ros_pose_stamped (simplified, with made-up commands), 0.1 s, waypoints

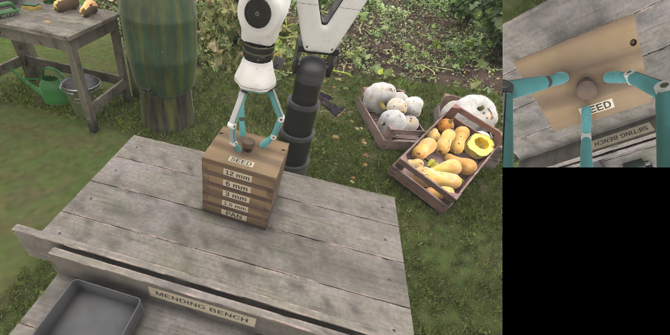R 450 -198 1020, 1 0 -100, 91 42 0, 56, tips 0 -34 200, 30 17 200, -29 17 200. Camera 1041 -203 1460, -75 3 -66, -5 99 10
pose: {position: {x: 0.4497, y: -0.1979, z: 1.0201}, orientation: {x: 0.536, y: 0.844, z: 0.001, w: 0.003}}
gripper: {position: 0.0556}
thumb: {thumb_x: 0.0000, thumb_y: -0.0345, thumb_z: 0.1997}
index: {index_x: 0.0295, index_y: 0.0170, index_z: 0.1995}
middle: {middle_x: -0.0295, middle_y: 0.0171, middle_z: 0.1997}

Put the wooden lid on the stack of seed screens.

pose: {position: {x: 0.4499, y: -0.1989, z: 1.0449}, orientation: {x: 0.536, y: 0.844, z: 0.005, w: 0.001}}
gripper: {position: 0.0850}
thumb: {thumb_x: 0.0000, thumb_y: -0.0514, thumb_z: 0.1997}
index: {index_x: 0.0445, index_y: 0.0260, index_z: 0.1995}
middle: {middle_x: -0.0445, middle_y: 0.0260, middle_z: 0.1997}
